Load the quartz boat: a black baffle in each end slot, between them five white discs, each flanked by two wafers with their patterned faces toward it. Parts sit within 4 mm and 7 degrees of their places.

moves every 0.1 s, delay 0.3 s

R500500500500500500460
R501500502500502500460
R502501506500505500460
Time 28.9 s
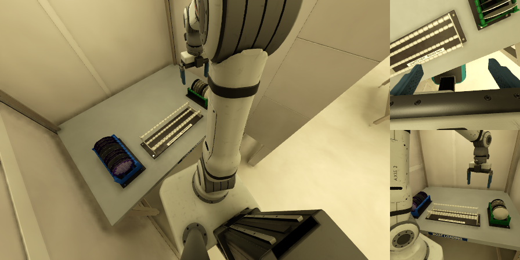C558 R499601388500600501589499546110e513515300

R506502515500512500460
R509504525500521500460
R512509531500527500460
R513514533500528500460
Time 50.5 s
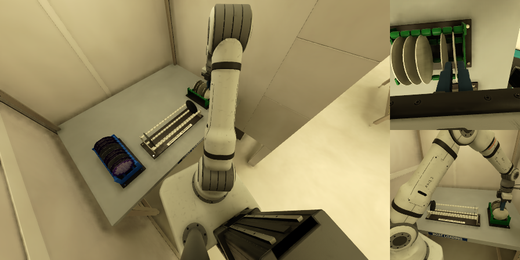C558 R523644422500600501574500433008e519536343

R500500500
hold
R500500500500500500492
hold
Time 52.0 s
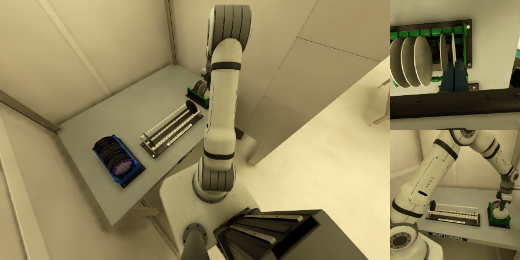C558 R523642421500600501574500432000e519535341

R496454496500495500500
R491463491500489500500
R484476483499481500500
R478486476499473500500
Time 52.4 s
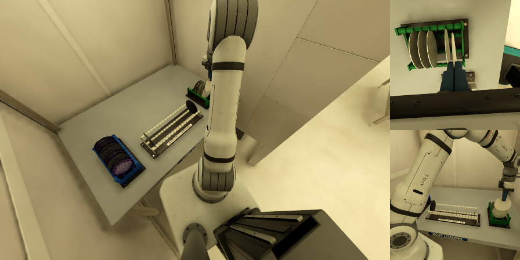C558 R523621421500600501574500433000e518529333

R474494472500468500500
R473498470500466500500
R472500470500465500500
R472500470500465500500
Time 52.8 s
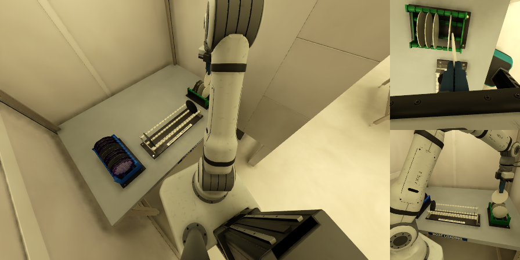C558 R516612414501600501591500458000e515524323

R472499470500465501500
R473499470499465501500
R473501470499465500500
R472502470500465500500
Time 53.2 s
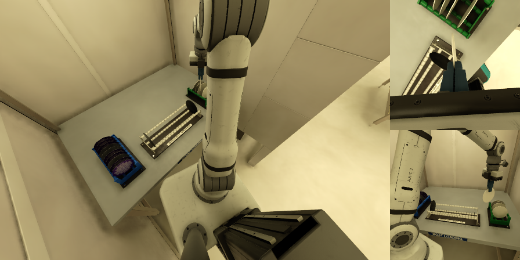C558 R504612402501600501600499506000e512519313

R474507472500467500500
R477516475500471500500
R483530483500479500500
R490540490500488500500
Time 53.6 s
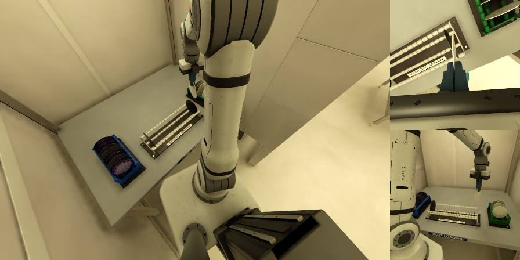C558 R493612390500600501585499553000e510517305

R497544496499495500500
R500543499
R500536500
R500527500
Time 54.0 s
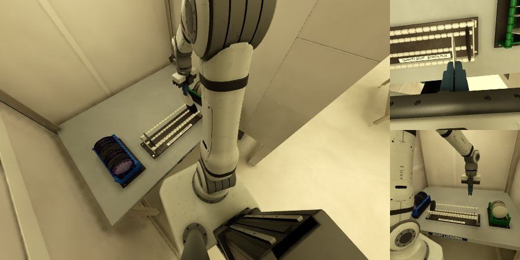C558 R487625383501600501568499573000e508518308

R500517499
R501509499
hold
R500500500
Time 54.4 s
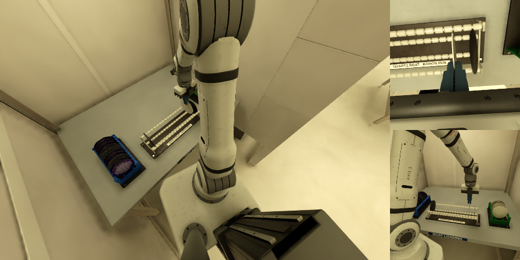C558 R487639383501600500568499574000e506520315

hold
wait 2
R500501500500501501500
R500504500499501501500
R501506500499501501500
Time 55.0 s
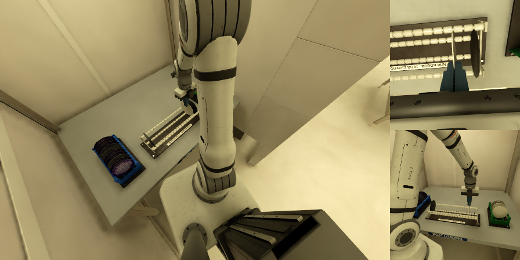C558 R487640383500600500568499574000e506521315

R501506501
R500505500
R500505500
R500506500
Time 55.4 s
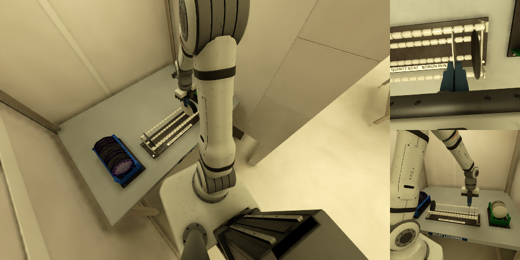C558 R487642383499600500569501573000e506521317

R500506500
R500505500
hold
hold
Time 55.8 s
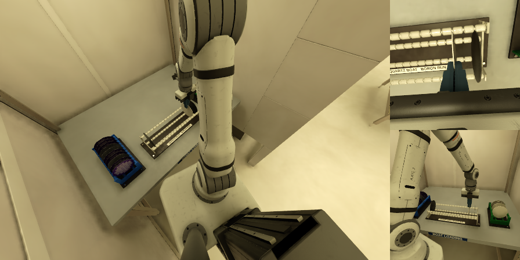C558 R487645383499600500569501573000e505522318

hold
R500499500500500500510
R500499500500500500509
hold
hold
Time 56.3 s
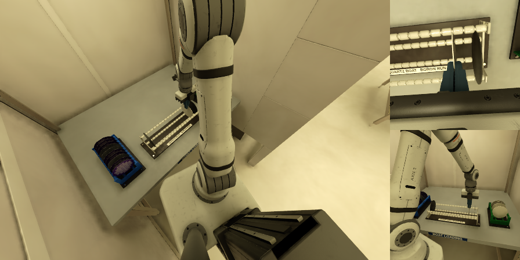C558 R487645383499600500569501573000e505522319

R500498500
R500492499
R501483500
R501472501500501500500
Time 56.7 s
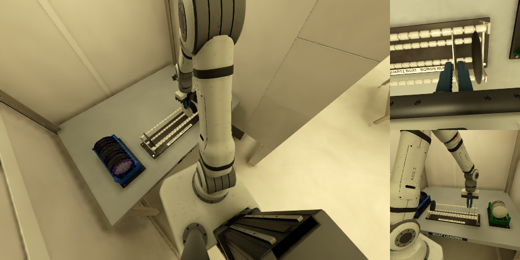C558 R487645383499600500569501573009e505522319

R503465505500505500500
R509467512500513500500
R515475519500521500500
R521486527500529500500
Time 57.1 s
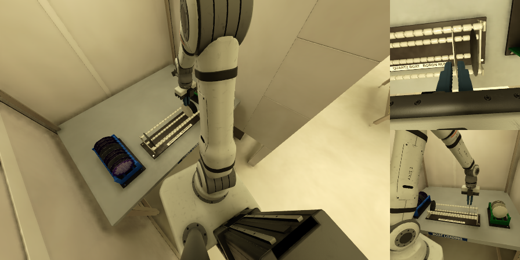C558 R487635384499600500570501571009e507520313

R524494532500534500500
R526498534500536499500
R526500535500536499500
R526500534500536499500
